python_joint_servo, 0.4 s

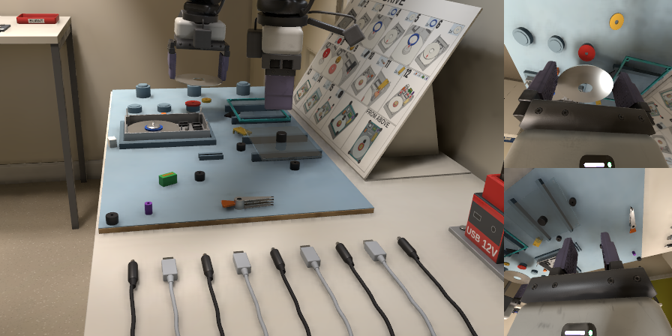R joints -10 25 -54 109 6 -83 57, 175 -108 136, 0 0 -100, 0 -100 0, 41. L joints 25 39 -126 107 4 -60 -140, 21 206 91, -6 -2 -100, 97 25 -6, 91. Torso joints 671. Base. Camera 144 -859 347, 0 92 -40, 100 2 3
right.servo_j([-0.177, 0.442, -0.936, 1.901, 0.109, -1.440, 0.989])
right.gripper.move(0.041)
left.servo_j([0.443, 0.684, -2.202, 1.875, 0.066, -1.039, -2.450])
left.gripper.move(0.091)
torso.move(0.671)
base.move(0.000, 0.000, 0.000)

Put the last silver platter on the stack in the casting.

right.servo_j([-0.177, 0.442, -0.936, 1.901, 0.109, -1.439, 0.989])
left.servo_j([0.313, 0.434, -2.155, 1.753, 0.124, -1.148, -2.396])
left.gripper.move(0.075)
